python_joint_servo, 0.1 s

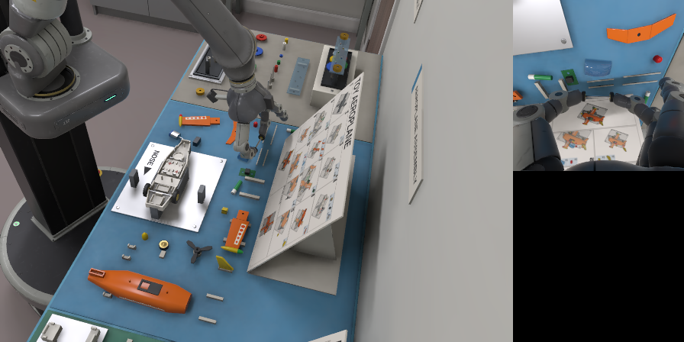R joints -23 21 12 120 -19 29 -72, 499 282 58, 22 13 -97, -32 95 5, 50, tips 0 -39 164, 30 108 169, 0 34 162, -30 108 170. Torso joints 654. Base. Camera 1006 -387 887, -40 53 -75, 75 66 7
arm.servo_j([-0.396, 0.364, 0.206, 2.100, -0.332, 0.505, -1.262])
arm.gripper.move(0.050)
arm.move_thumb(0.000, -0.039, 0.164)
arm.move_index(0.030, 0.108, 0.169)
arm.move_middle(0.000, 0.034, 0.162)
arm.move_ring(-0.030, 0.108, 0.170)
torso.move(0.654)
base.move(0.000, 0.000, 0.000)

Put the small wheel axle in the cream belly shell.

arm.servo_j([-0.401, 0.270, 0.161, 2.157, -0.261, 0.603, -1.082])
arm.gripper.move(0.035)
arm.move_thumb(0.000, -0.033, 0.162)
arm.move_index(0.030, 0.100, 0.174)
arm.move_middle(0.000, 0.026, 0.159)
arm.move_ring(-0.030, 0.101, 0.174)
